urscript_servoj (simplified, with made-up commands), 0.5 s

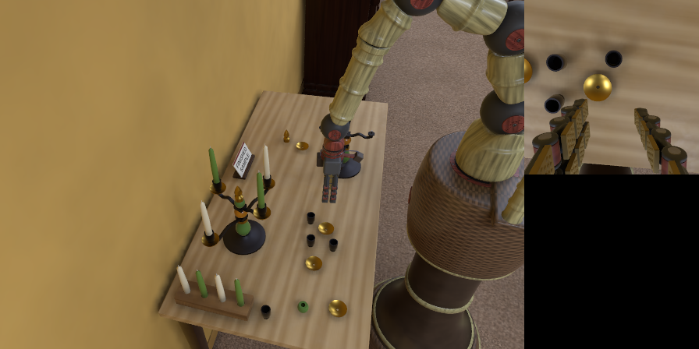R joints -10 17 41 106 -2 16 -2, 460 73 182, 0 -1 -100, 25 -97 1, 50. Torso joints 419. Base. Camera 301 1000 1177, 28 -66 -70, -94 -35 -5
servoj([-0.1739, 0.2987, 0.7140, 1.8490, -0.0432, 0.2787, -0.0327])
rq_move(159)
set_torso([0.419])
set_base([0.000, 0.000, 0.0000])

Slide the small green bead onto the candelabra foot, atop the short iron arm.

servoj([-0.4433, 0.4295, 0.7151, 1.7213, -0.0230, 0.2738, 0.1524])
